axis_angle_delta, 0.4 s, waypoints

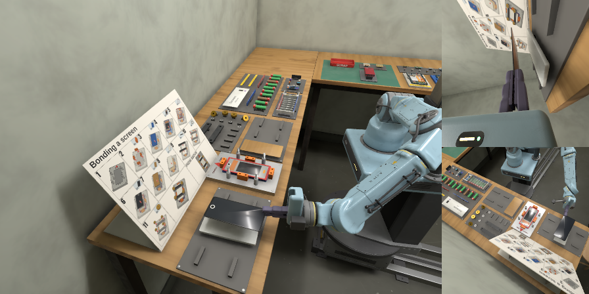R 551 554 66, 100 3 -5, -5 1 -100, 1. Base. Camera 582 1012 619, 15 -79 -60, -99 -17 -3

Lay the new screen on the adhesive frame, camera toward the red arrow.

position: -1.0 -15.9 1.1; rotation: 0.60 0.79 0.16 1.2; gripper: 0.0
base: 0.0 0.0 0.0
